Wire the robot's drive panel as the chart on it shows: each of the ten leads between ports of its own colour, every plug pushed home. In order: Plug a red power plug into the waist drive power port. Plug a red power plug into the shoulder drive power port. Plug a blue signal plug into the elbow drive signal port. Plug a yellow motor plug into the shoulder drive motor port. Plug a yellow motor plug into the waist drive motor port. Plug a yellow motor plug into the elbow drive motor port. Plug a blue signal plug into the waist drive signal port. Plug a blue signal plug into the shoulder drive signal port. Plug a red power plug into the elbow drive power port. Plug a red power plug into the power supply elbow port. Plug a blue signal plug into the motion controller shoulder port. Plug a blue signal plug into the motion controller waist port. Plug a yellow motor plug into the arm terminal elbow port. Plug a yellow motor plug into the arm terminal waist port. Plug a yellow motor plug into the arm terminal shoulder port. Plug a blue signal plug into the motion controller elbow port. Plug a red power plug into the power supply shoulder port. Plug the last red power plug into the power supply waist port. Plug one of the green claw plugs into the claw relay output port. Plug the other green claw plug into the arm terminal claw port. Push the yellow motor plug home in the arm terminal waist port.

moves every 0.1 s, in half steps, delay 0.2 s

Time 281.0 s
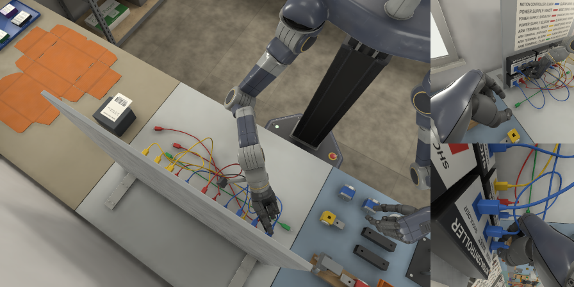C567 R533719272530511405508599514000t510540623i515561627m507545563r490543556l478542551e515721384 L601695281449579535572517567012t515473625i515434625m506457574r490460566l478461559e667724317

R500500498t509532484
R502502500t508523489i506470486m500499502r500499502l500499501
R502502500t505505497i502490495m499499504r500498506l501498503
R502502500t504491500i500504498m499499506r500498505l501498507
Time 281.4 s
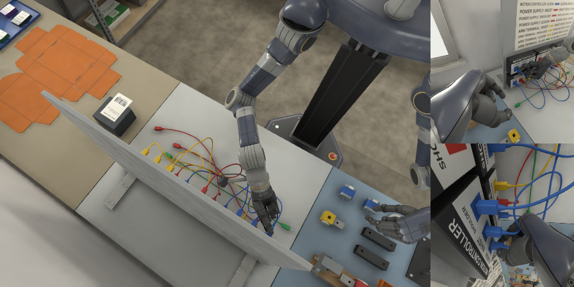C567 R533720273529510405507599513000t511538624i515560627m507545564r490543557l478541551e515722385 L601695281449579535572517567012t515473625i515434625m506457574r490460566l478461559e667724317

R500500500500500500500t504490501i499507499m500499508r500499507
R499498504t504490501i499507500m500499506r500499505
R498496511t501495501i499506501m500499504r500499503l500500502
R495488525t500499500m500500502r500500502
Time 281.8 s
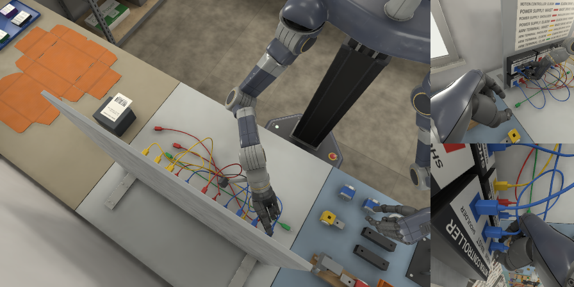C567 R533720272529510405507599513011t515528624i515565625m506543572r490540565l479539558e515722385 L601695281449579535572517567012t515473625i515434625m506457574r490460566l478461559e667724317

R492478544r500500501
R488466565498498502500t499502500i500499500
R479456583497496505500i500498500
R467458594495488515500t500501500
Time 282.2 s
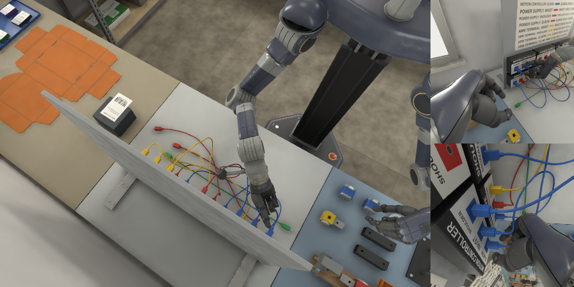C567 R531716281529510405507599512014t515527624i515568626m507543574r490540566l479539559e516724391 L601695281449579535572517567012t515473625i515434625m506457574r490460566l478461559e667724317

R454468594491480526500e493508558
R448484579488474533500
R447498565487470537500
R448502559487468539500
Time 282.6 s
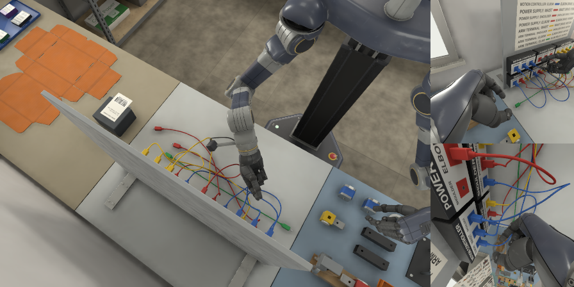C567 R522709301539509409488599505012t515528624i515566626m507543574r490540566l479539559e516727403 L601695281449579535572517567012t515473625i515434625m506457574r490460566l478461559e667724317

R447500557485468539500
R447498557485468537500e497498541
R447494557487470539500
R447490557487470539500
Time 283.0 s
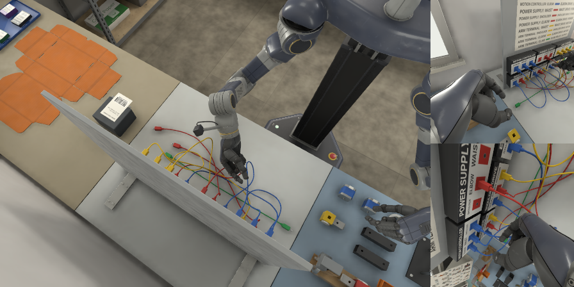C567 R511709314557514419461591488012t515528624i515566626m507543574r490540566l479539559e517728413 L601695281449579535572517567012t515473625i515434625m506457574r490460566l478461559e667724317

R449488556485470539500
R449486556485470539500
R451484556485468539500
R451482556485468539500
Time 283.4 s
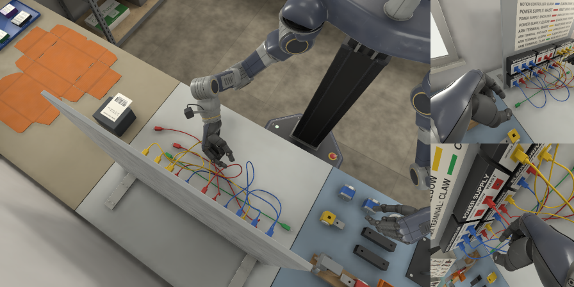C567 R499707327568525432441573467012t515528624i515566626m507543574r490540566l479539559e515726420 L601695281449579535572517567012t515473625i515434625m506457574r490460566l478461559e667724317

R451482556487470539500e479478528
R451482556485470537500e477476529
R451482556485470537500
R451480556485470539500
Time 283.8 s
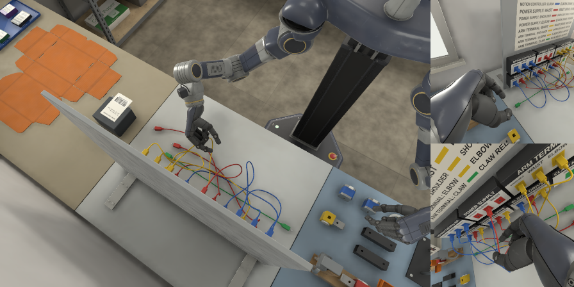C567 R487704341574541446433546442012t515528624i515566626m507543574r490540566l479539559e510722426 L601695281449579535572517567012t515473625i515434625m506457574r490460566l478461559e667724317

R453480555485470539500
R454480557485470539500
R454480557487470539500
R456482557487470539500
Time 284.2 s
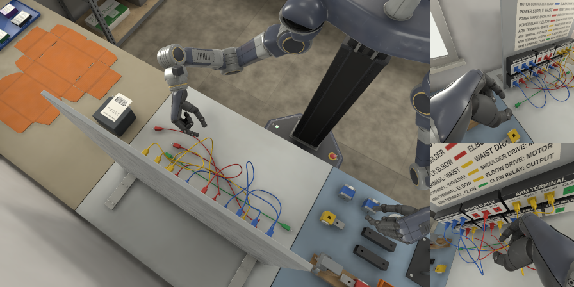C567 R477700352571555456437522425012t515528624i515566626m507543574r490540566l479539559e506717429 L601695281449579535572517567012t515473625i515434625m506457574r490460566l478461559e667724317

R455482555485468539500
R457482553485470537500e477466517
R461482552486472535500e477464519
R466486547489476530500e482466522
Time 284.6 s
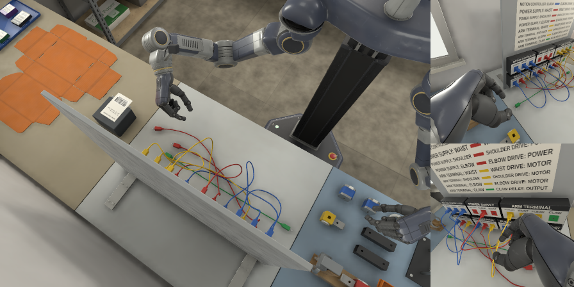C567 R465697366560572465456493410012t515528624i515566626m507543574r490540566l479539559e500710433 L601695281449579535572517567012t515473625i515434625m506457574r490460566l478461559e667724317

R474488535492482524500e486468523
R488492521494490513500e493480516
R497496507
R502500500500500502500
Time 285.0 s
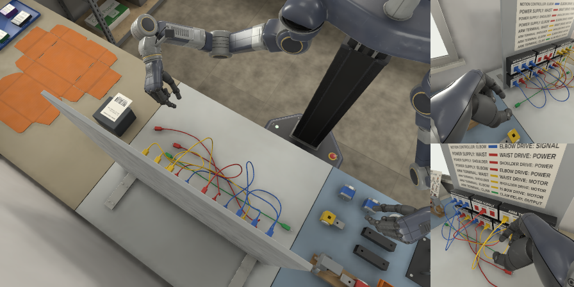C567 R460695372553578468468483407012t515528624i515566626m507543574r490540566l479539559e497704437 L601695281449579535572517567012t515473625i515434625m506457574r490460566l478461559e667724317

hold
hold
R502498502
hold
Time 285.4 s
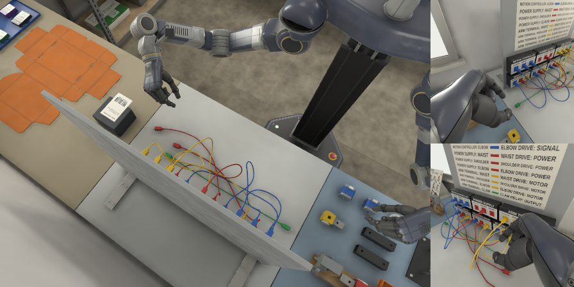C567 R460695372552579468468483407012t515528624i515566626m507543574r490540566l479539559e497704437 L601695281449579535572517567012t515473625i515434625m506457574r490460566l478461559e667724317

B500497500
B500488500
B500476500
B500465500
B499455500
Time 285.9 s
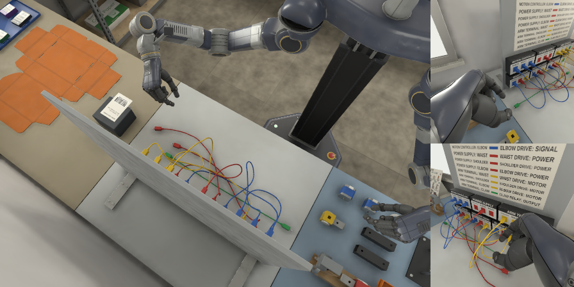C567 R457694374552579468469483407012t515528624i515566626m507543574r490540566l479539559e493704440 L598695283449578535572517567012t515473625i515434625m506457574r490460566l478461559e663724320

B499447500
B500442500
B500441499
B499442499
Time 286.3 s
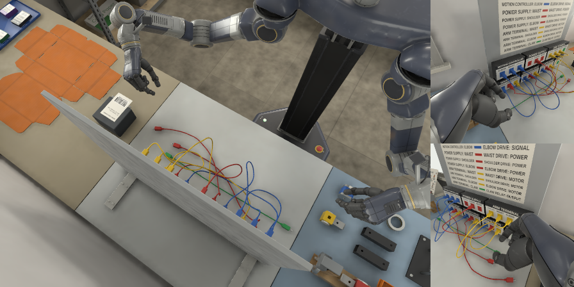C567 R436695387552579468468483407012t515528624i515566626m507543574r490540566l479539559e474704452 L577695296449579535572517567012t515473625i515434625m506457574r490460566l478461559e644724332

B499445500
B500451500
B500460500
B500471500
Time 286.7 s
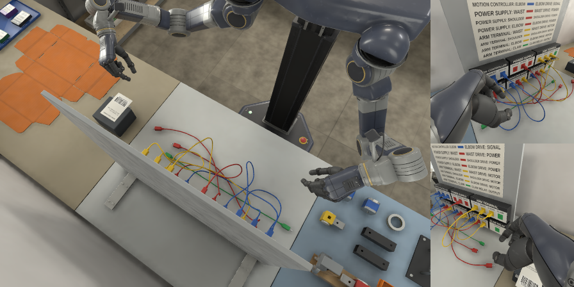C567 R413695403553579468468483407012t515528624i515566626m507543574r490540566l479539559e453704466 L554695311449579535572517567012t515473625i515434625m506457574r490460566l478461559e623724346

B500483500
hold
hold
hold
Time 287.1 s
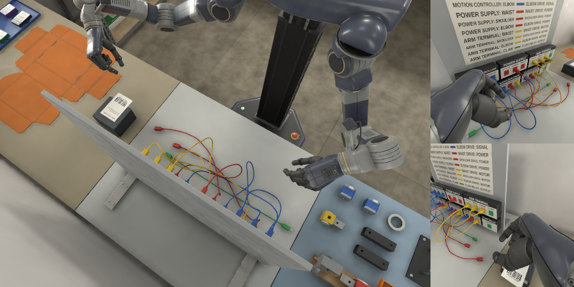C567 R408695405552579468468483407012t515528624i515566626m507543574r490540566l479539559e446704470 L549695314449579535572517567012t515473625i515434625m506457574r490460566l478461559e616724350

hold
hold
hold
hold
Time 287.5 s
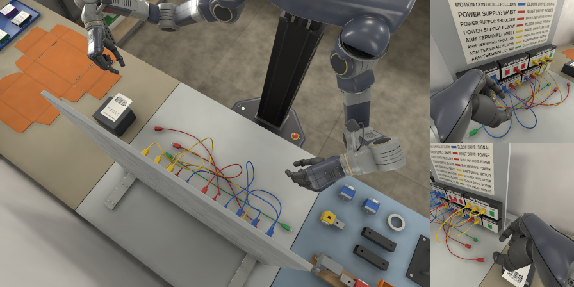C567 R409695405552579468468483407012t515528624i515566626m507543574r490540566l479539559e446704470 L549695314449579535572517567012t515473625i515434625m506457574r490460566l478461559e616724350

hold
hold
Le518492501
Le545482502
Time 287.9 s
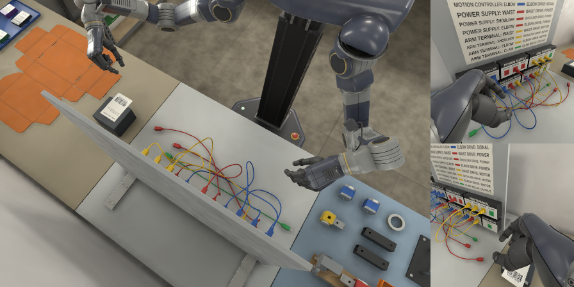C567 R409695405552579468468483407012t515528624i515566626m507543574r490540566l479539559e446704470 L549695314449579535572517567012t515473625i515434625m506457574r490460566l478461559e616724350

Le560472503
Le564466504
Le566460506
Le566454506
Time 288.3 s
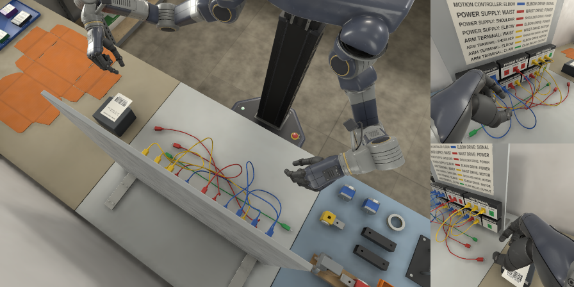C567 R409695405552579468468483407012t515528624i515566626m507543574r490540566l479539559e446704470 L549695314449579535572517567012t515473625i515434625m506457574r490460566l478461559e628719351

Le564450506
Le560444505
Le558436506
Le554430506
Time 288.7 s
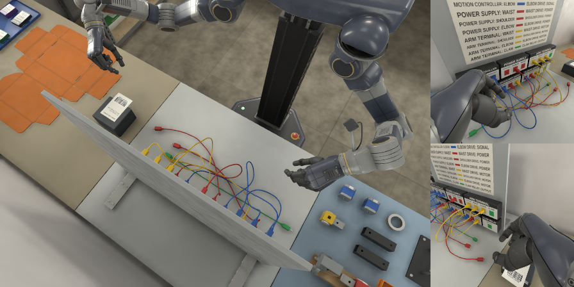C567 R409695405552579468468483407012t515528624i515566626m507543574r490540566l479539559e446704470 L549695314449579535572517567012t515473625i515434625m506457574r490460566l478461559e643707352

Le550426505
Le546420506
Le538420505
Le527424503
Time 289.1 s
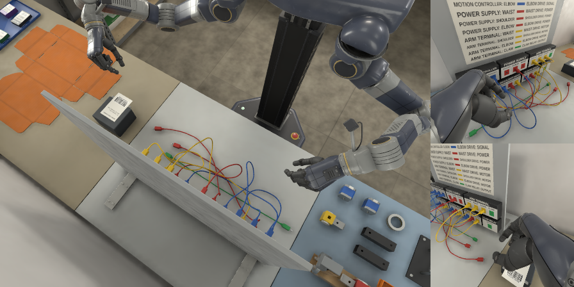C567 R409695405552579468468483407012t515528624i515566626m507543574r490540566l479539559e446704470 L549695314449579535572517567012t515473625i515434625m506457574r490460566l478461559e654691354

hold
hold
hold
R522498488
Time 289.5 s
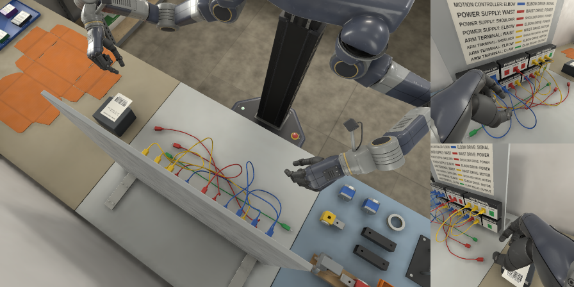C567 R409695405552579468468483407012t515528624i515566626m507543574r490540566l479539559e446704470 L549695314449579535572517567012t515473625i515434625m506457574r490460566l478461559e658681354

R544498474
R559498465
R566500461
R561500464
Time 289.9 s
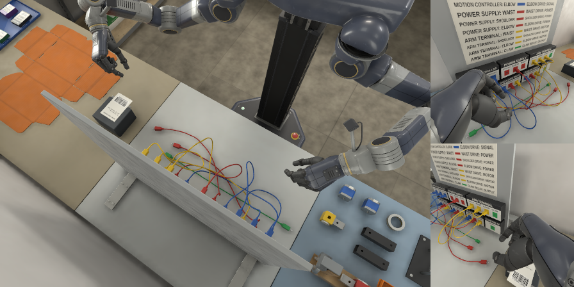C567 R416695400552579468468483407012t515528624i515566626m507543574r490540566l479539559e449708469 L549695314449579535572517567012t515473625i515434625m506457574r490460566l478461559e658681354

R549498470500498498500e511516496 L497502507
R528498485 L472514526502494500500e501482494
L446526547502488498500
R500500502 L434530559502486498500
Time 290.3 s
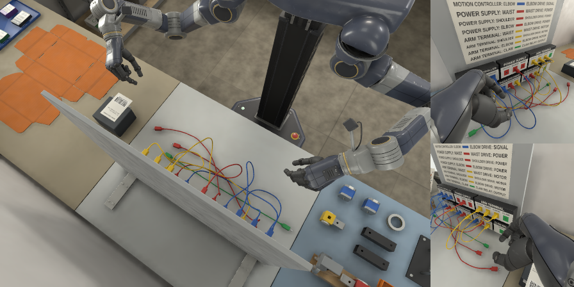C567 R427695394553579468469483406012t515528624i515566626m507543574r490540566l479539559e452712468 L547697316449578535571517568012t515473625i515434625m506457574r490460566l478461559e658680354

R500500502 L432530561502484500500
L436532561504484499500
L438530558504486499500e454520439
L437528556502486500500
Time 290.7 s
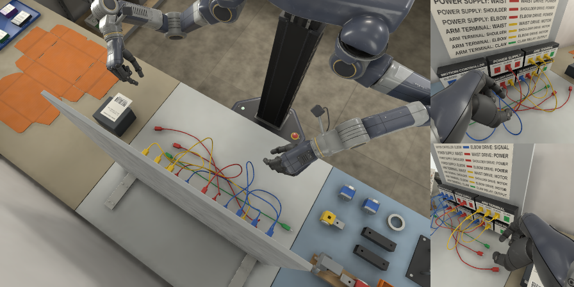C567 R427695394553579468469483406012t515528624i515566626m507543574r490540566l479539559e452712468 L532704329446579530563514576012t515473625i515434625m506457574r490460566l478461560e654671345

L432532559502484500500
L421536568502482500500
L412538573502478498500e338616449
L408542576504478497500e321596468
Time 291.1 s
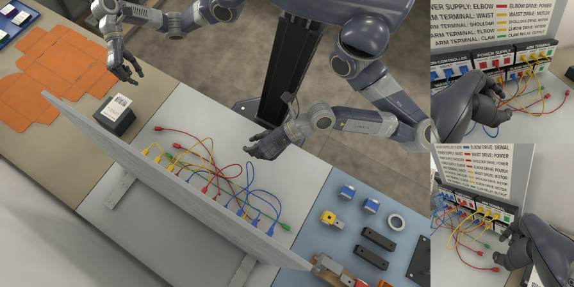C567 R427695394553579468469483406012t515528624i515566626m507543574r490540566l479539559e452712468 L515711342444578526555511583012t515473625i515434625m506457574r490460566l478461560e633693332

L409544578504478499500e320580497
L409542580504478499500e327564520
L409542580502480498500e336546537
L411544582502480498500e349532550
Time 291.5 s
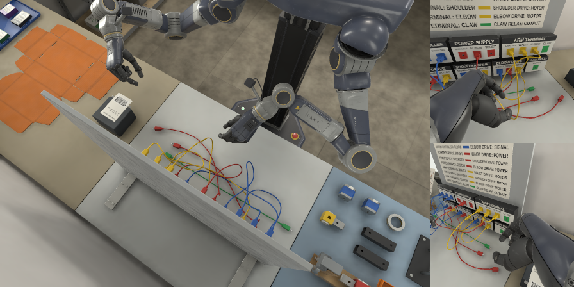C567 R427695394553579468469483406012t515528624i515566626m507543574r490540566l479539559e452712468 L492722361441579519539507592012t515473625i515434625m506457574r490460566l478461560e594711330

L411544582504480499500e363518560
L409542582504482499500e374506568
L409542582504482499500e382494575
L409542582504482499500e391484581
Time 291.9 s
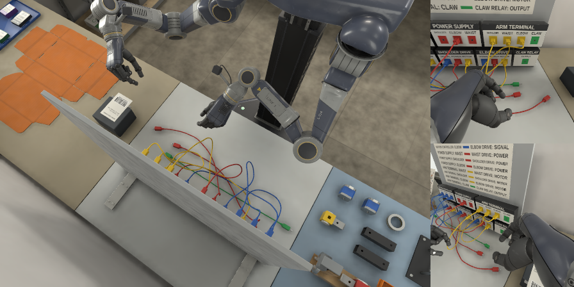C567 R427695394553579468469483406012t515528624i515566626m507543574r490540566l479539559e452712468 L474731377440579513526504596012t515473625i515434625m506457574r490460566l478461560e563716343

L408542574504482499500e402476587
L401542561504482499500e413468589
L404540528504486499500e432466574
L414534475504492499500e460472536
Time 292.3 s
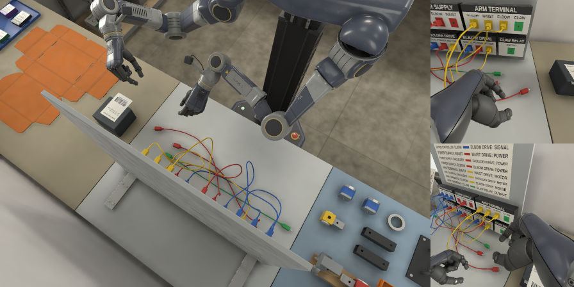C567 R427695394553579468469483406012t515528624i515566626m507543574r490540566l479539559e452712468 L450743393440580505510501599012t515473625i515434625m506457574r490460566l478461560e541711362

L432526441502496502500e481480506
L452516440e491486494
L472506456e495490493
L488500480
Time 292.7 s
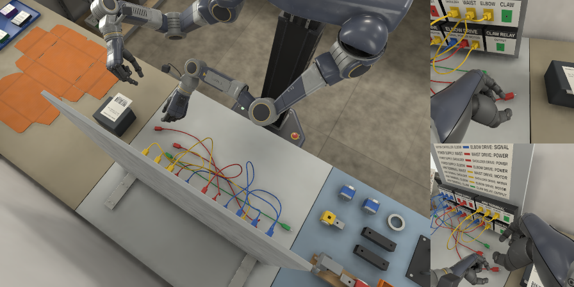C567 R427695394553579468469483406012t515528624i515566626m507543574r490540566l479539559e452712468 L437749384440580503506500600012t515473625i515434625m506457574r490460566l478461560e535707367

hold
hold
hold
hold
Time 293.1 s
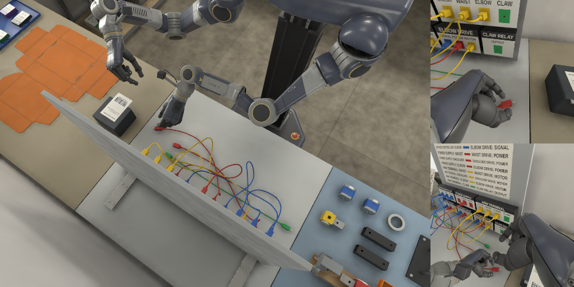C567 R427695394553579468469483406012t515528624i515566626m507543574r490540566l479539559e452712468 L435749381440580504507500600012t515473625i515434625m506457574r490460566l478461560e535706366

hold
R504498499 L504496497
hold
R504498499
L504500501
hold
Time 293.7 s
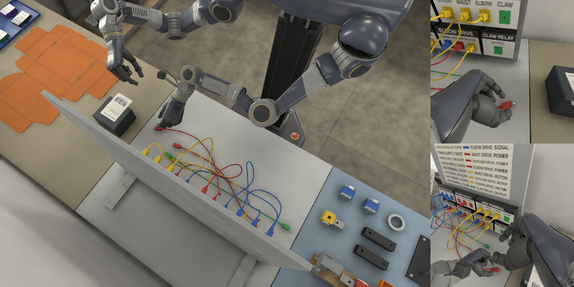C567 R427695394553579468469483406012t515528624i515566626m507543574r490540566l479539559e452712468 L435749381440580504507500600012t515473625i515434625m506457574r490460566l478461560e535706366

hold
Le490482492
Le483464483
Le479456484
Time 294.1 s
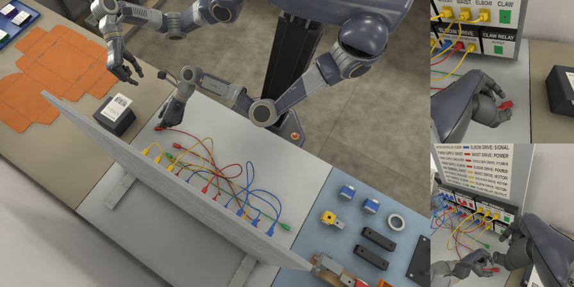C567 R427695394553579468469483406012t515528624i515566626m507543574r490540566l479539559e452712468 L436749381440580504507500600012t515473625i515434625m506457574r490460566l478461560e534705365

L502498500e479452486
Le478452490
Le480450491
Le481450495
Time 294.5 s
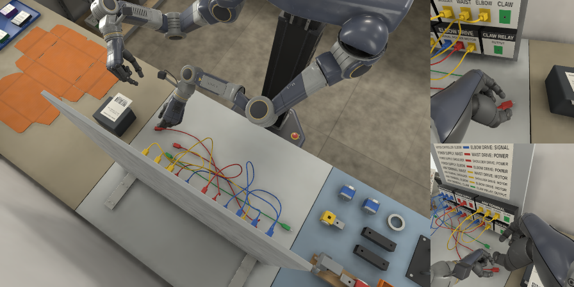C567 R427695394553579468469483406012t515528624i515566626m507543574r490540566l479539559e452712468 L435749381440580504507500600012t515473625i515434625m506457574r490460566l478461560e530695361

Le480450502
Le481448506
Le480448512
Le484450513
